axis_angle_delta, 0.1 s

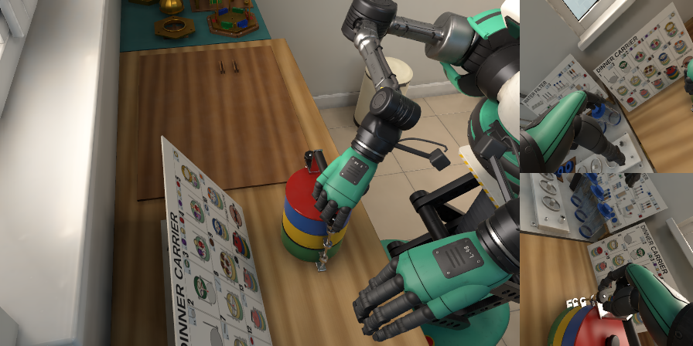R 507 111 186, 11 -12 -99, 73 69 0, 3, tips 3 34 125, 27 61 126, 7 44 70, -9 40 63, -22 39 57. L 505 334 315, 0 0 -100, -100 0 0, 96, tips 15 12 123, 21 -106 124, 4 -106 125, -13 -107 122, -28 -104 102. Base. Camera 738 527 802, -14 -66 -74, -98 18 2

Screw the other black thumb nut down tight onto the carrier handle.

right position: 0.0 0.0 0.0; rotation: -0.59 0.13 -0.80 0.1; gripper: 0.0; thumb: 1.0 0.6 -0.2; index: -0.7 -0.7 -0.3; ring: 0.0 0.0 -0.1; little: 0.0 0.0 0.0
left position: 0.0 0.0 0.0
base: 0.0 0.0 0.0
